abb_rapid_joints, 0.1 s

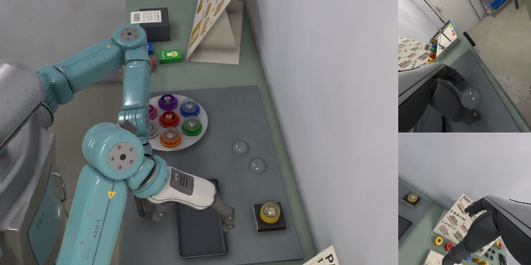R joints 127 27 -56 82 73 -115 48, 541 -171 1231, 0 0 -100, 100 0 0, 96, tips 15 -12 123, 21 106 124, 4 106 125. L joints 108 50 -98 136 78 -49 17, 384 76 884, 0 0 -100, -30 95 0, 60, tips 15 -9 124, 21 -84 125, 4 -84 126. Torso joints 196. Base. Camera 581 -563 1896, -5 66 -75, 100 6 0
T_ROB_R: MoveAbsJ [127.4,27.3,-56.1,82.5,73.5,-115.2,48.1], vmax, fine, tool0;
T_ROB_R: g_MoveTo 96.0;
T_ROB_R: Set_thumb [15.0,-12.0,123.1];
T_ROB_R: Set_index [21.2,105.6,124.3];
T_ROB_R: Set_middle [4.0,106.3,125.3];
T_ROB_L: MoveAbsJ [108.1,50.2,-98.5,135.9,78.4,-48.8,17.3], vmax, fine, tool0;
T_ROB_L: g_MoveTo 60.2;
T_ROB_L: Set_thumb [15.0,-9.2,124.5];
T_ROB_L: Set_index [21.1,-84.3,125.1];
T_ROB_L: Set_middle [3.8,-84.5,125.6];
Set_torso [196.2];
Set_base [0.0,0.0,0.0];

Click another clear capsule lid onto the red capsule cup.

T_ROB_L: MoveAbsJ [107.1,50.3,-99.0,135.8,76.8,-48.3,17.5], vmax, fine, tool0;
T_ROB_L: g_MoveTo 47.3;
T_ROB_L: Set_thumb [15.0,-14.7,124.5];
T_ROB_L: Set_index [21.1,-78.4,125.1];
T_ROB_L: Set_middle [3.8,-78.5,125.6];
Set_base [0.0,0.2,0.0];
